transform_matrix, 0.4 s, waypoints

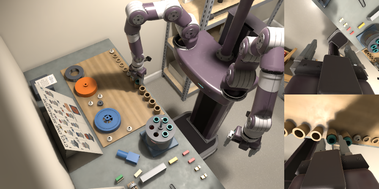R 307 -274 80, 0 0 -100, 35 -94 0, 45. L 234 410 321, 0 1 -100, 53 -85 0, 94. Base. Camera 806 540 1313, -31 -47 -82, -85 53 1
right matrix: 0.938 0.347 -0.001 0.307 0.347 -0.938 0.001 -0.274 0.000 -0.001 -1.000 0.080; gripper: 0.045
left matrix: 0.848 0.530 0.003 0.234 0.530 -0.848 0.006 0.410 0.006 -0.003 -1.000 0.321; gripper: 0.094
base: 0.000 0.000 0.000

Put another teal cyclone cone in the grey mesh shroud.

right matrix: 0.932 0.362 0.001 0.306 0.362 -0.932 -0.002 -0.274 0.000 0.002 -1.000 0.072
left matrix: 0.852 0.524 0.009 0.234 0.524 -0.852 0.004 0.411 0.010 0.001 -1.000 0.320
base: 0.000 0.001 0.000
